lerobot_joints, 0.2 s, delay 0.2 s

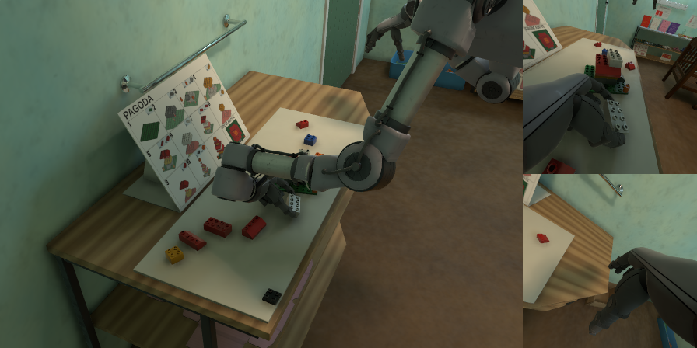R joints -6 6 135 0 -91 0, 401 -303 992, 1 -10 -100, 100 1 1, 96, tips 15 -12 123, 26 105 124, 5 106 125, -16 106 122, -40 102 103. L joints 3 29 75 80 -94 -44, 312 312 792, -58 -41 -71, -63 77 7, 40, tips 15 -7 125, 23 -80 125, 5 -44 63, -12 -42 56, -28 -40 51. Torso joints 534. Base. Camera -239 1089 1583, 52 -62 -59, -77 -64 0
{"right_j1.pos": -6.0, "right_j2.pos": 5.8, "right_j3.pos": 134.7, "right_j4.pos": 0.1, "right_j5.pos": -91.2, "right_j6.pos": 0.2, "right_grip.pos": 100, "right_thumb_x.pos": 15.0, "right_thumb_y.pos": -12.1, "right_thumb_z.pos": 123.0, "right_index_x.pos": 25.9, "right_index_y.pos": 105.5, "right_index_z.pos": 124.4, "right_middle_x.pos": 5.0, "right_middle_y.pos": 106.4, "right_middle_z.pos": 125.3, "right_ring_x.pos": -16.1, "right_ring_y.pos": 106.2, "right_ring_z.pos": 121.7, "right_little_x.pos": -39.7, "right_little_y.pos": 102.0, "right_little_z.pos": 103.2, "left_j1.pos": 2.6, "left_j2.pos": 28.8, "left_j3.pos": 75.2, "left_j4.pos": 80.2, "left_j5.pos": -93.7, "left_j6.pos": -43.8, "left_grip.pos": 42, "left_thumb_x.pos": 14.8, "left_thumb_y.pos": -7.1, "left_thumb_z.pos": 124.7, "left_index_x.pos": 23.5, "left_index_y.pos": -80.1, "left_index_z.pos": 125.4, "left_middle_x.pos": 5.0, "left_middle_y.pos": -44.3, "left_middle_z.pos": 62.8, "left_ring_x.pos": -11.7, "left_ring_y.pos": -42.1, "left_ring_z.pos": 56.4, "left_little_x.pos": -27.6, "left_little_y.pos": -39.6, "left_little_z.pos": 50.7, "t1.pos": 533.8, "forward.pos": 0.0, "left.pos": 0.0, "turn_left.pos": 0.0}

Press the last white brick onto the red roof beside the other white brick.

{"right_j1.pos": -6.0, "right_j2.pos": 5.8, "right_j3.pos": 134.7, "right_j4.pos": 0.1, "right_j5.pos": -91.2, "right_j6.pos": 0.1, "right_grip.pos": 100, "right_thumb_x.pos": 15.0, "right_thumb_y.pos": -12.0, "right_thumb_z.pos": 123.1, "right_index_x.pos": 25.9, "right_index_y.pos": 105.4, "right_index_z.pos": 124.4, "right_middle_x.pos": 5.0, "right_middle_y.pos": 106.3, "right_middle_z.pos": 125.3, "right_ring_x.pos": -16.1, "right_ring_y.pos": 106.2, "right_ring_z.pos": 121.8, "right_little_x.pos": -39.7, "right_little_y.pos": 102.0, "right_little_z.pos": 103.2, "left_j1.pos": 3.1, "left_j2.pos": 28.3, "left_j3.pos": 73.8, "left_j4.pos": 79.6, "left_j5.pos": -93.6, "left_j6.pos": -44.8, "left_grip.pos": 26, "left_thumb_x.pos": 16.7, "left_thumb_y.pos": -20.4, "left_thumb_z.pos": 124.4, "left_index_x.pos": 22.5, "left_index_y.pos": -68.2, "left_index_z.pos": 123.6, "left_middle_x.pos": 5.0, "left_middle_y.pos": -44.3, "left_middle_z.pos": 62.7, "left_ring_x.pos": -11.5, "left_ring_y.pos": -41.3, "left_ring_z.pos": 56.9, "left_little_x.pos": -27.4, "left_little_y.pos": -39.7, "left_little_z.pos": 50.6, "t1.pos": 533.8, "forward.pos": 0.0, "left.pos": 0.1, "turn_left.pos": 0.0}
